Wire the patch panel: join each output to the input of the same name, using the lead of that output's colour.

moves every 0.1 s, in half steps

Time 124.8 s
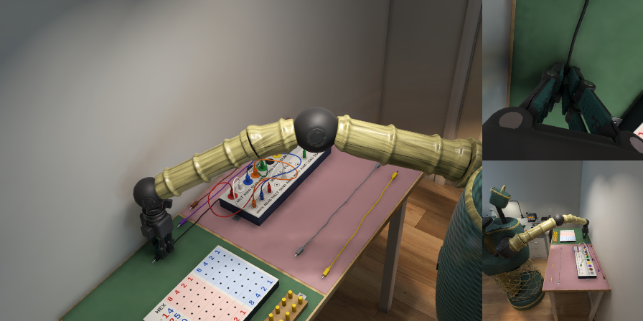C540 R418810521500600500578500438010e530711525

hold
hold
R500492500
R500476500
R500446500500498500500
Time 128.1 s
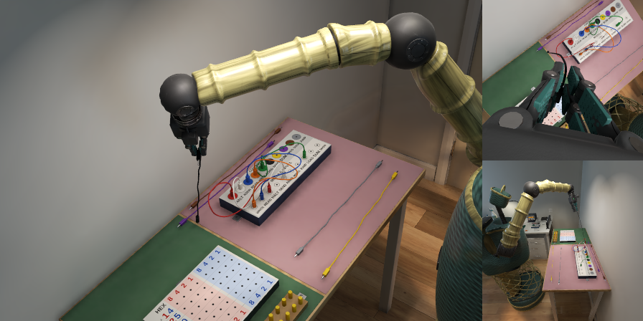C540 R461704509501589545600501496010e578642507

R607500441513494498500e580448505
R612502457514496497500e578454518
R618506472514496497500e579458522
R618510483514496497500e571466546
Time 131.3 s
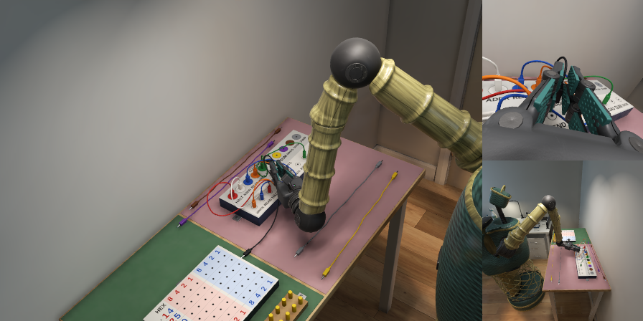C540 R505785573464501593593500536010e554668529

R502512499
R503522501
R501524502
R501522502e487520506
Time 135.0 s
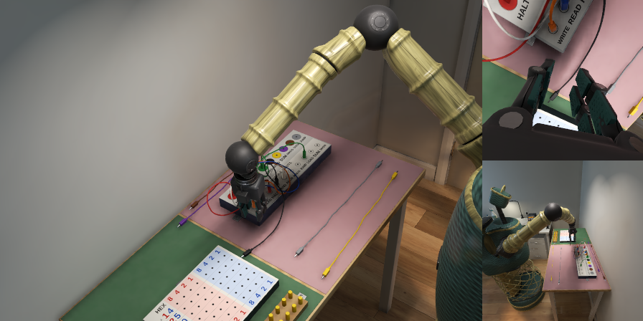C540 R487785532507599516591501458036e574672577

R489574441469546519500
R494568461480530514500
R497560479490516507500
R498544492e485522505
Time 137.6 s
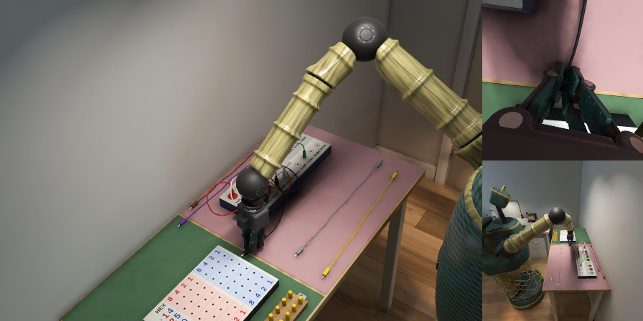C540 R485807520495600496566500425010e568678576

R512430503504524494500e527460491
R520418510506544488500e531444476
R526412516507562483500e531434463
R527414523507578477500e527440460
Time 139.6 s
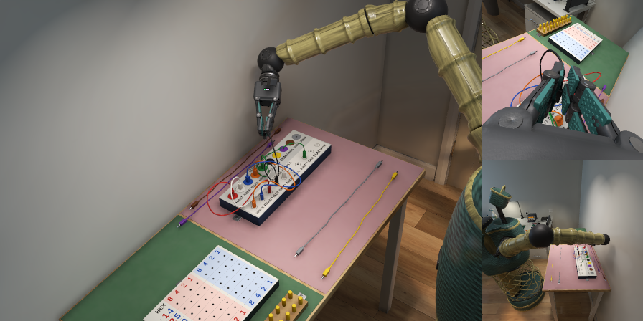C540 R499754589482548414402500521010e620684615

R528544595458550514500
R528564580462548518500
R527578565467544518500
R517580540477534516500
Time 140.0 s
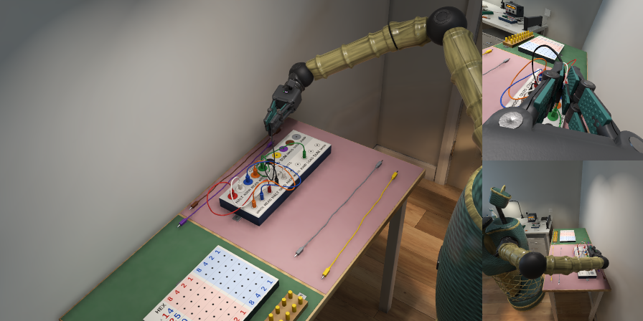C540 R505767607448519417415500553010e640705629

R505576520484524512500
R494564496492512506500
R488554484497506504500
R487536482
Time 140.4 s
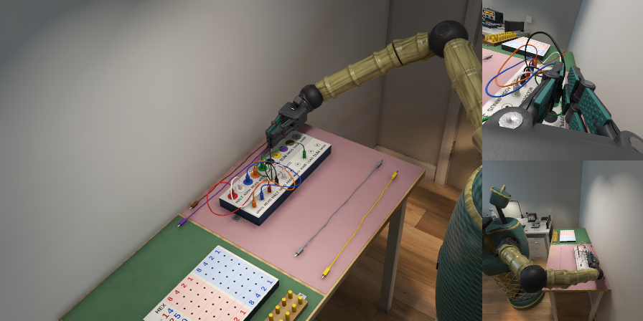C540 R504781608438508422422500562010e643717633

R492524488
R497512495
hold
hold
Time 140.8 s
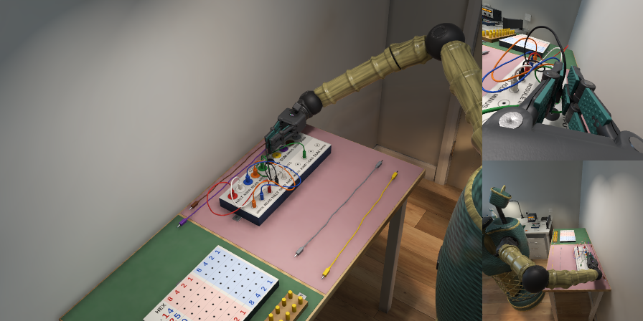C540 R503785607437508422422500563010e641719633

hold
hold
hold
R498498496
hold
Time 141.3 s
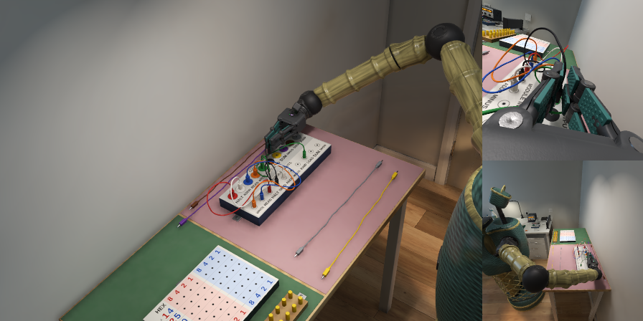C540 R503785607438508422422500563010e641718633

hold
hold
R500512500
R498524501e493516503
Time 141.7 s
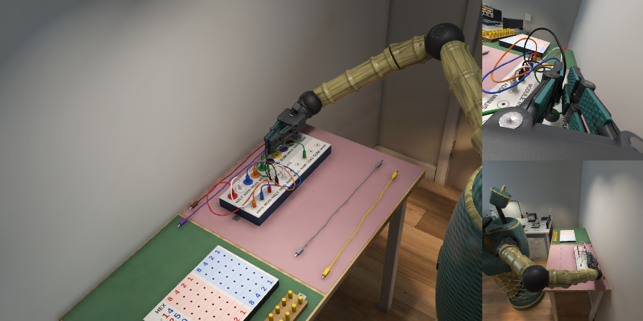C540 R503785607438508422422500563010e641719633

R498524501e493516503
R500520500e496510502
R501520497e494510501
R499522498e494510501
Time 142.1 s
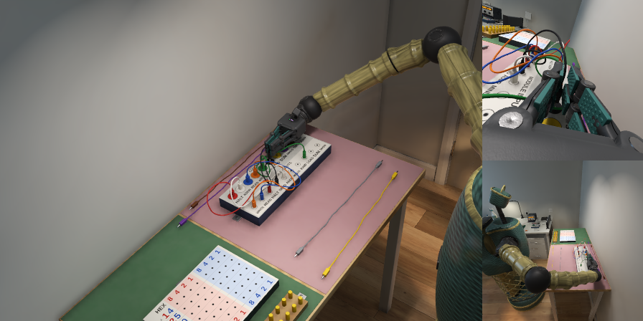C540 R503790607438508422422500563010e639722634

R500528500e492512502
R500530500e489510501
R500524500501500497500e494508501
R500518500
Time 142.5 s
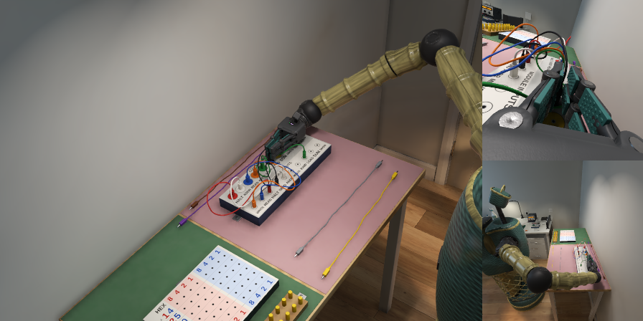C540 R503794607438507422422499563010e638724634

hold
hold
R502508499
R502500499503500496512
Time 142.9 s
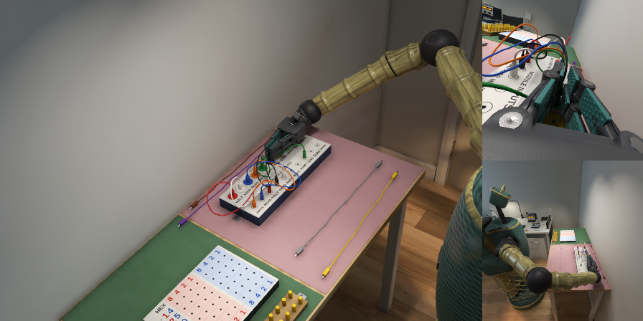C540 R503794607438507422422500563010e638724634

R502498499
hold
hold
hold
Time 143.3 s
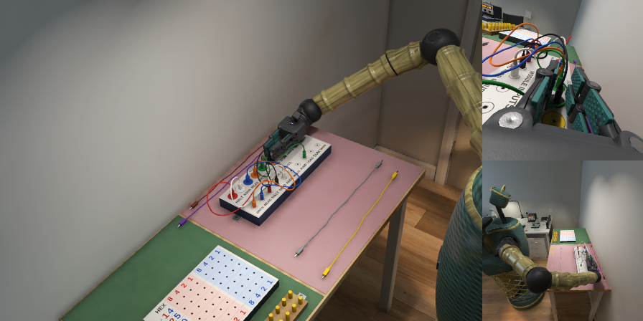C540 R503793607438509422422500563022e638723634

R504496505
R511488513
R519470522504496498500
R525450524506490495514
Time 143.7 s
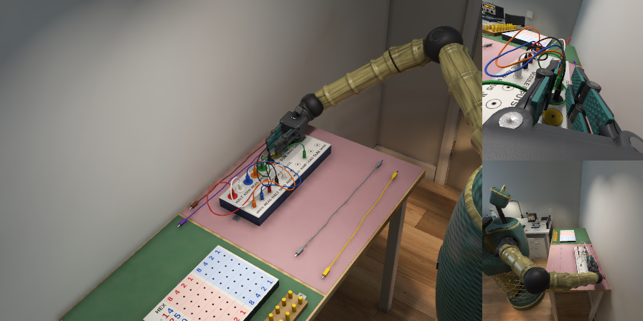C540 R506789611439510421421500561022e641721634

R525428510512480492500
R519414489519472489500
R509404460528462484500
R504404434534454483500
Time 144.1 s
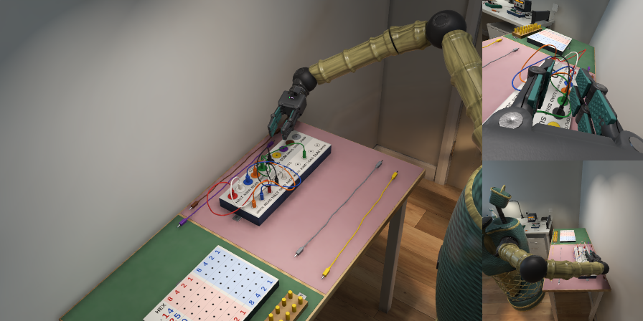C540 R510771607460528413409499542036e639706630

R503408414537450484500
R507420403539450488500
R515438393540448492500
R518462382542446495500e446406430
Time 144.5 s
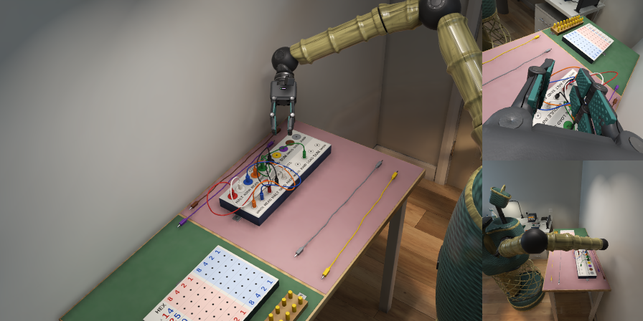C540 R512757590490552415401499511036e627683617

R523490373544446499500e448416430
R530514370546446502500e451420426
R535530374544446508500
R538540377541444511500
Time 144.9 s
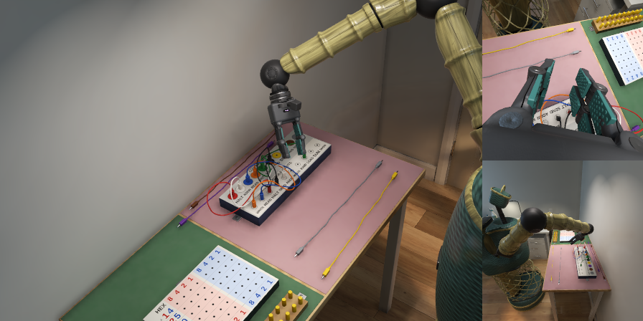C540 R518759563518577438404499472036e618665601

R542544384538440515500
R543544391536436518500e467446427
R544544399527428520500
R546544407519422522500
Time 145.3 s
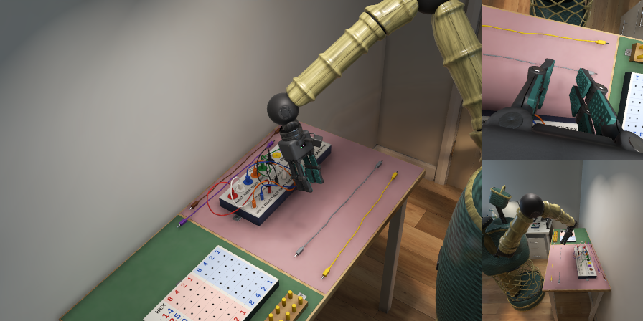C540 R528769540528592472429500430036e610653585

R544544416514418520500e473478458
R541542420510416522500e473486467
R535542425506414522500e474492475
R529542431502412523500e475498481
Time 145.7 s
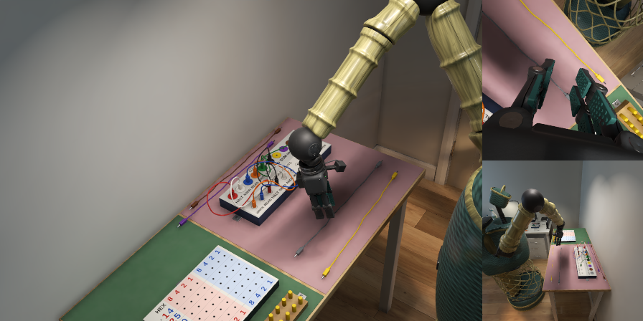C540 R538780521521598498492500400036e604650577

R521544434498410523500e475506490
R516544437495410522500e473514500
R509544436491412522500e469526510
R503544437488414521500e464534517
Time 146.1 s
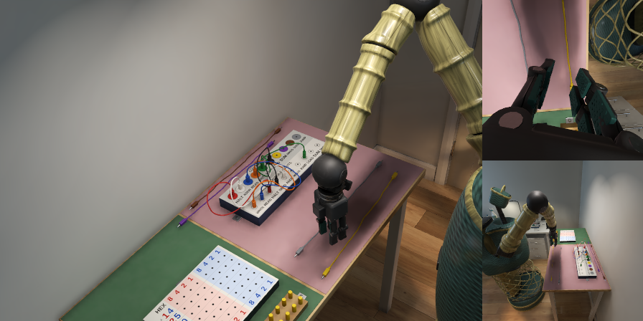C540 R540788509506600503550500413036e598652575

R495548444487426515500e456540519
R492552457487444511500e452544516
R493554472492466506500e455538508
R496550487495484504500
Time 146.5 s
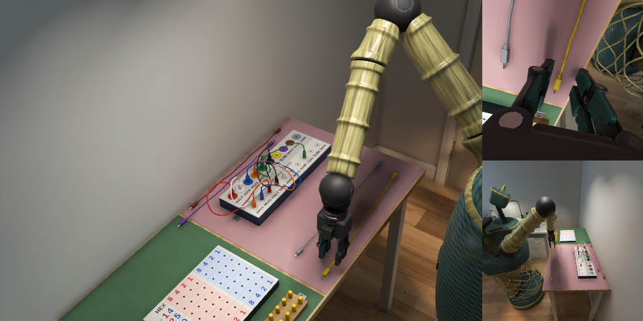C540 R540800499497600496583500444036e587660577

R498538496496494502500
R500524500
hold
hold
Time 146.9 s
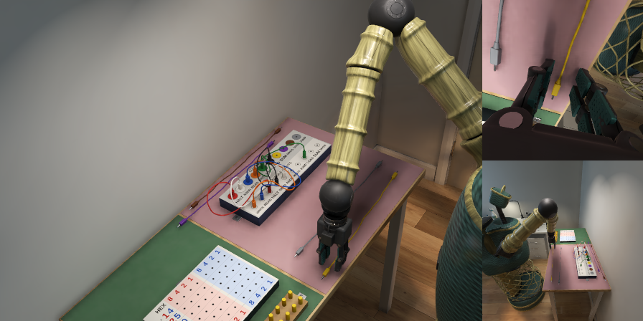C540 R539805499497600495584500445036e584663577

R499500498
hold
R500500500
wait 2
R501500502
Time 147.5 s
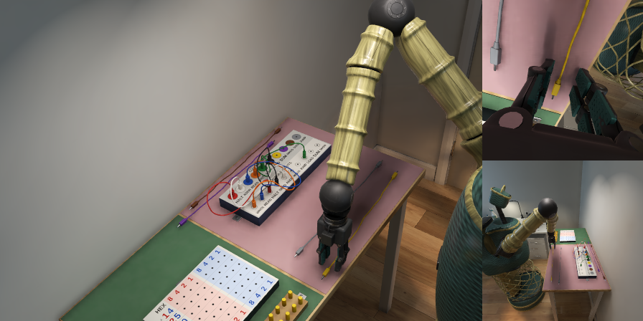C540 R539805499497600495583500445036e584663576

hold
hold
hold
R496510497500504500484
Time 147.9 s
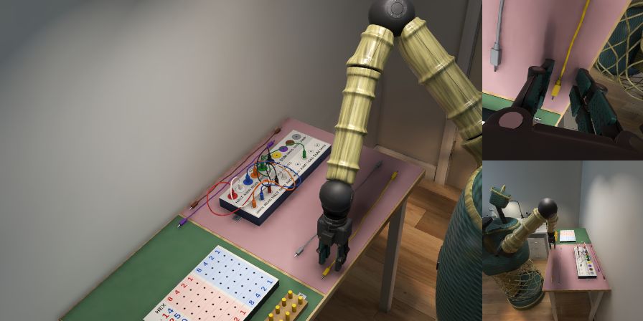C540 R540805499497600495583500445036e584663577

R494520496500508500500
R495524498
R497520499
R500510500e490506498
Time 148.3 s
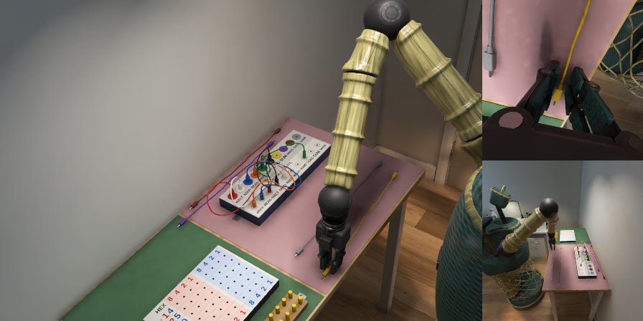C540 R539809499497600495581500442020e580664574

Re496504502
R500504500500500500480
hold
hold
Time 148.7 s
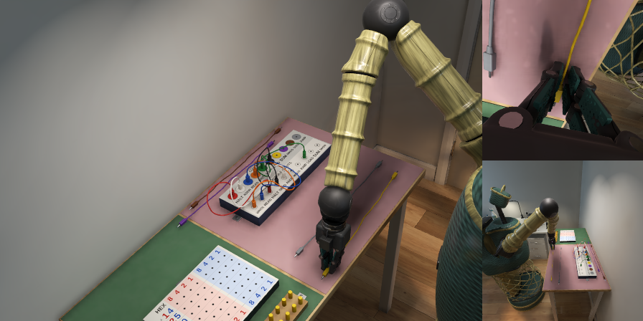C540 R539809499496600495581500442012e579664574

hold
hold
hold
R501490497
R502476499500502500500
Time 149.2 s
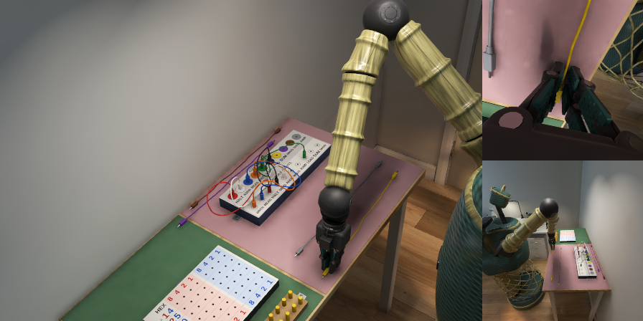C540 R539809499497600495581500442010e580664574

R502454504502510499500e533480508
R504438509505522496500e546470507
R508430521509540491500e553460499
R509430536511558486500
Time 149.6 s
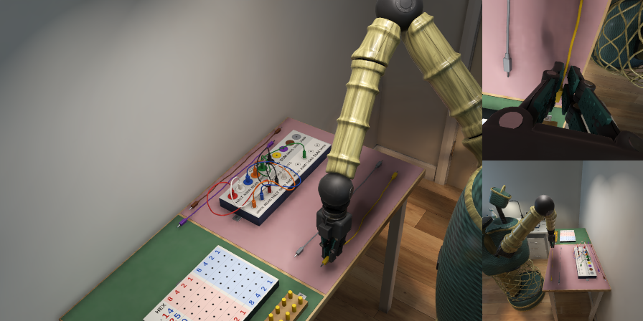C540 R539799500498600498574500433010e589657575

R506438548511576481500
R500448560509588478500e542468491
R491454564508592476500e535480503
R485454565504592476500e531490509
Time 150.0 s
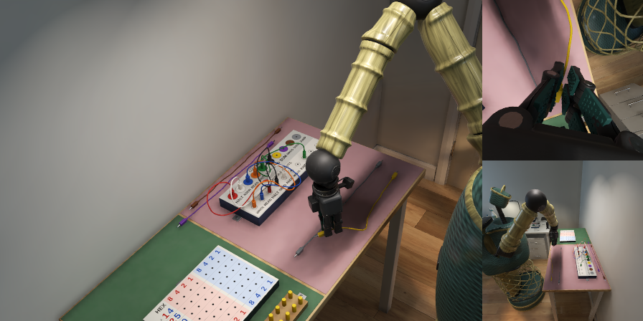C540 R540785513514599502517499401010e599650574

R478456569499590476500e529498519
R472456571497590475500e528504526
R466456577491588478500e532510533
R461456579488586479500e535516541
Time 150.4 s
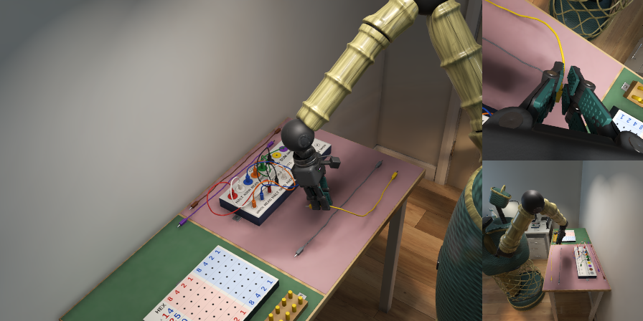C540 R534775528527595485451500413010e606651580

R458454587483582479500e537526553
R458454596476576478500
R458454605470568479500
R461454612464562482500
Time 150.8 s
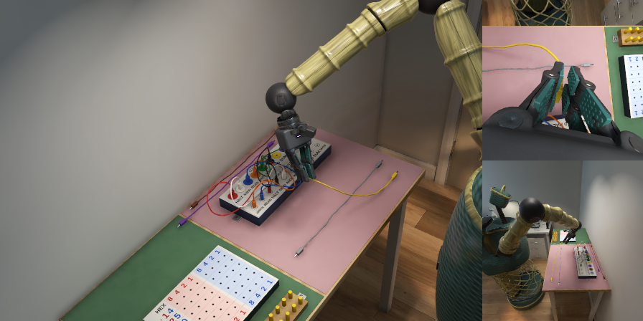C540 R525765548524585454412500453010e614658593

R464454618460556486500e548568581
R468456622457554490500e554576583
R472464627455554495500
R476474629457552499500
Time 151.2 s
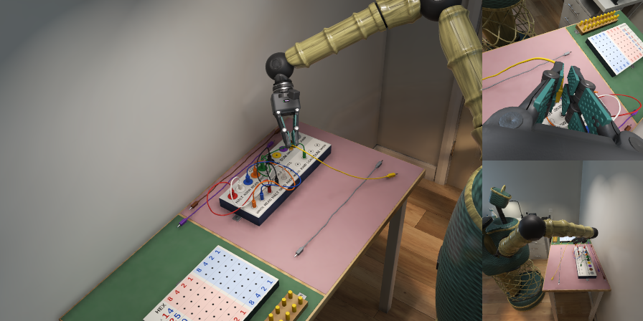C540 R517755574505565424400500493010e625673610

R480488628458552505500
R483502626460552508500
R489526619459550511500e571600563
R493546605462550514500e573606558
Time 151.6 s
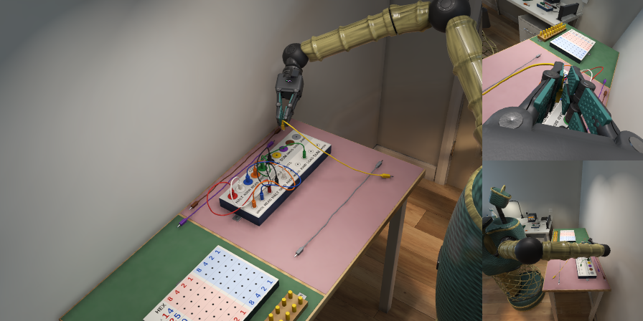C540 R513755601472538412405500530010e638691623

R498570588466548517500
R500582569471544518500
R496584542478534515500
R492578520486524511500
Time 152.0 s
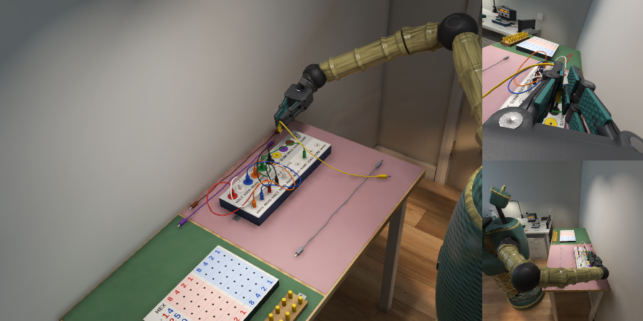C540 R512772617443514419418501557010e649712632

R487566495495514507500
R487552482499506503500
R488534479
R491524486
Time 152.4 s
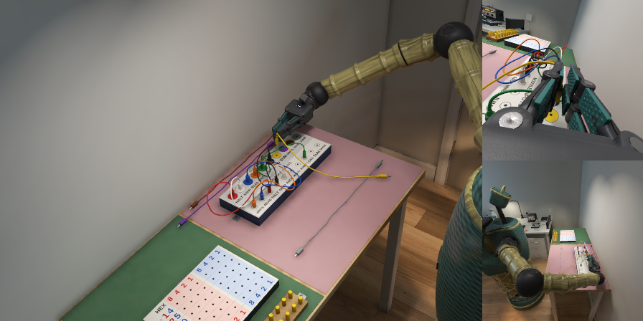C540 R510783615438509422422500563010e647719634

R495512494
hold
hold
hold
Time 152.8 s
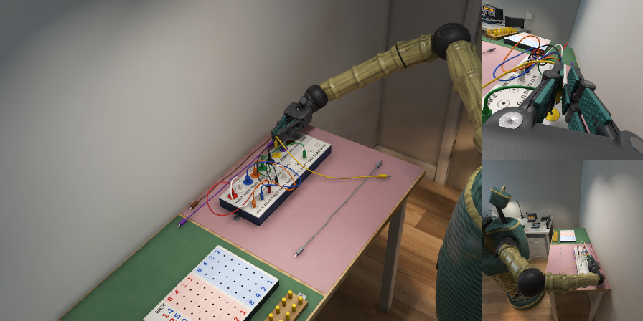C540 R509785615438510422422500563010e646719634

R501498497
hold
hold
R500498496
hold
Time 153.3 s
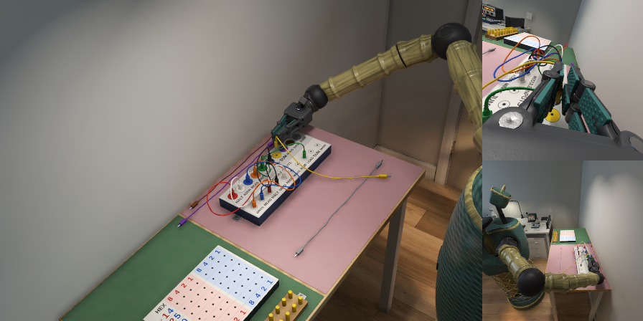C540 R509784614438510422422500563010e646719634

hold
hold
R498514501
R496528502
R496528500
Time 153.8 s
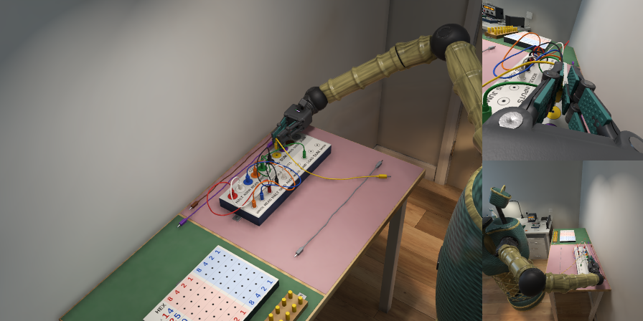C540 R509787614438510422422500562010e645720634

R497522499
R499520498
R500522500
R500528500
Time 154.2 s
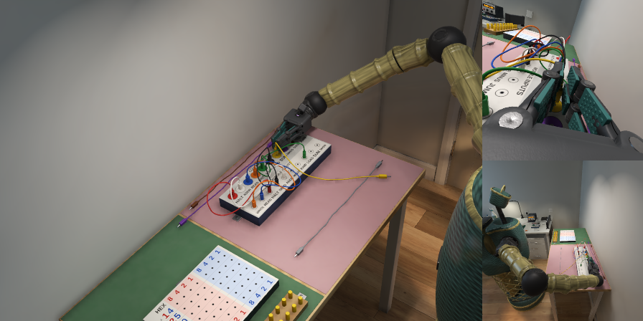C540 R509792615438509422422500562010e643722634

R500532500
R500528500
hold
R500518500
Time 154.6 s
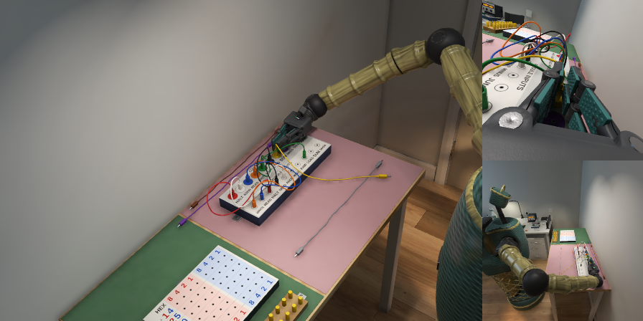C540 R509794615438509422422500563010e642723634

hold
hold
R500508500
R499500498498500501512
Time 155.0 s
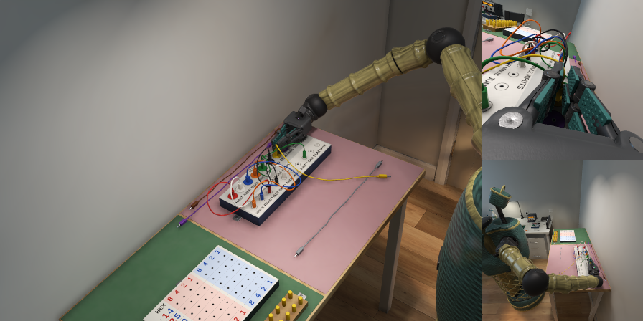C540 R509794615438511423422500563010e642723634

R499498498
hold
hold
R502496499
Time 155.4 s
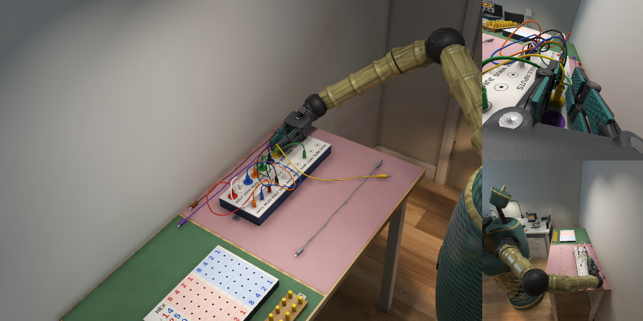C540 R509794615437510423422500563022e642723634

R507494505
R513486514502500499500
R522468523504502498500
R530450525506504495514e555480498
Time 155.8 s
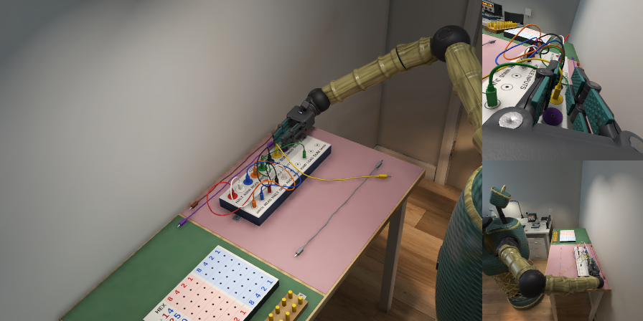C540 R511791618437511423423500563022e646721634

R533442517509508491500e574482497
R529440506511510490500
R528442498513510489500
R526446494512510488500
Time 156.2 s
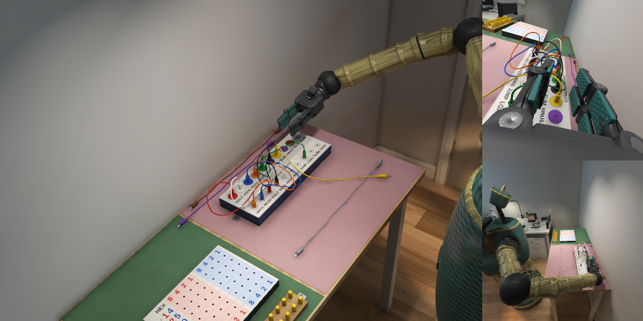C540 R519778620433523430428500569036e662716633

R523450487512512488500
R521454483512512488500
R518456482513512485500
R518454482513510485500
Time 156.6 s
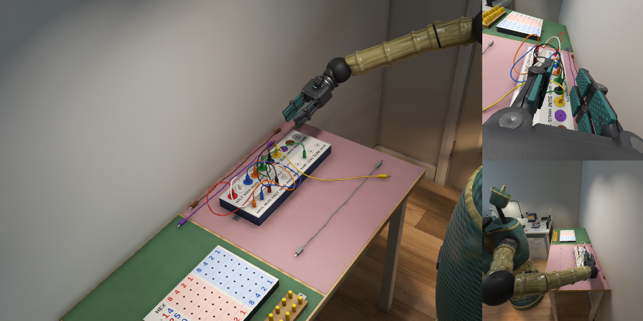C540 R523768617429535439435500576036e673706629

R523458478513512485500
R528466475514514482500
R530470474513516480500
R529472473513514480500
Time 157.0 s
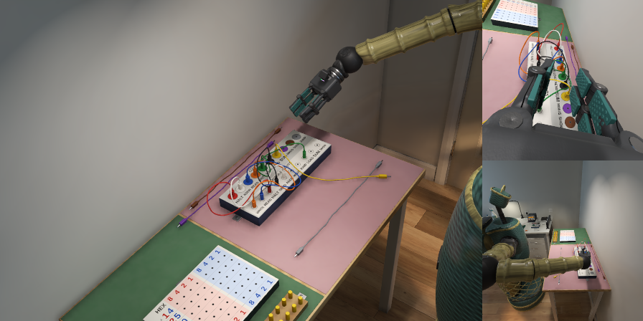C540 R529761613428550451444500583036e679689621

R523486473510508484500e478384435
R516500483506504488500e442372426
R510504493505506491500e426378420
R510502497505506493500e447414437
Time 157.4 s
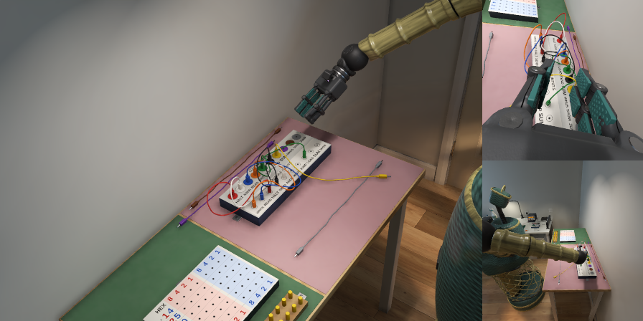C540 R533760610430557457448500586036e671664605

R513500494504506494500e477454462
R514504493504504494500e492472475
R512504492504504494500e489470472
R510504488504504494500e481464465
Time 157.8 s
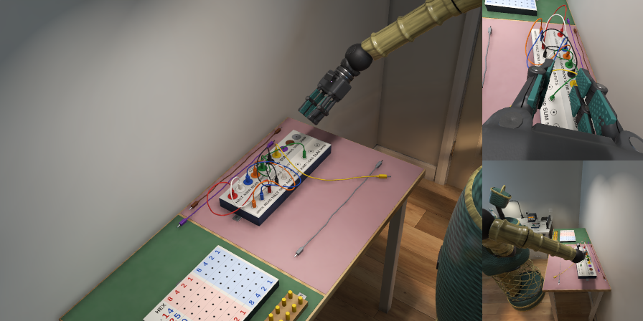C540 R536761609431561461451500587036e667655598

R512502488504506494500e475462463
R514504491505506493500e475462461
R512504492505504491500e475464461
R513506489503504492500e472466460
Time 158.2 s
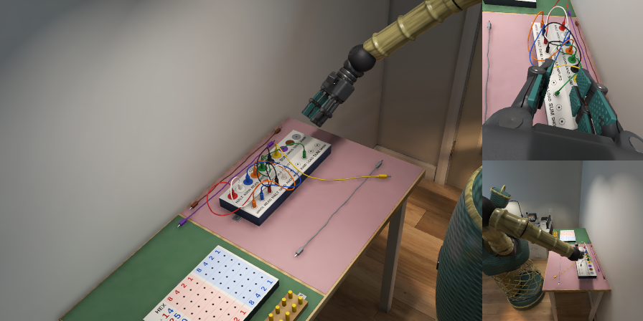C540 R538761607433565465454500589036e663648590

R527516482506510486500e459448438
R549532472510518475500e444432407
R562542463514522469500e435430394
R571550459513526463500
